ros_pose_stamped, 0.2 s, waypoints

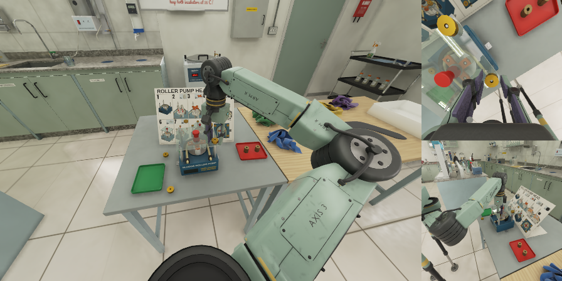R 658 -106 959, 0 0 -100, -58 -81 0, 35. Base. Camera 239 -15 1312, 75 -13 -65, -18 -98 0
pose: {position: {x: 0.6581, y: -0.1062, z: 0.9590}, orientation: {x: 0.952, y: -0.307, z: 0.001, w: 0.001}}
gripper: {position: 0.0354}
base: {forward: 0.0000, left: 0.0000, turn_left: 0.000}

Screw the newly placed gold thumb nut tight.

pose: {position: {x: 0.6582, y: -0.1061, z: 0.9591}, orientation: {x: 0.999, y: -0.047, z: -0.003, w: 0.001}}
base: {forward: -0.0001, left: -0.0001, turn_left: 0.000}
